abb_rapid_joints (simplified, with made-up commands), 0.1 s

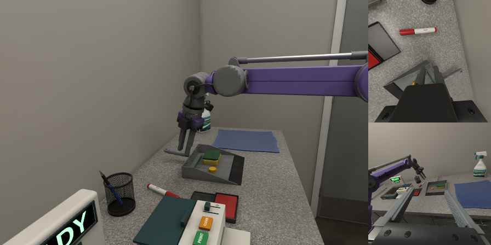R joints 15 -28 87 82 75 106, 349 -36 332, 47 86 -20, 79 -51 -35, 80. L joints 34 32 84 11 66 77, 556 535 127, 31 9 -95, 87 38 32, 21. Torso joints 290. Camera -65 834 405, 87 -42 -25, -45 -89 -4
T_ROB_R: MoveAbsJ [14.7,-27.9,87.0,82.0,75.3,106.5], v10, fine, tool0;
T_ROB_R: g_MoveTo 80.0;
T_ROB_L: MoveAbsJ [34.4,32.2,83.5,10.8,66.0,76.9], v10, fine, tool0;
T_ROB_L: g_MoveTo 21.0;
Set_torso [290.4];

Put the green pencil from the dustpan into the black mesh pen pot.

T_ROB_L: MoveAbsJ [34.4,31.6,85.6,18.5,67.1,80.4], v400, fine, tool0;
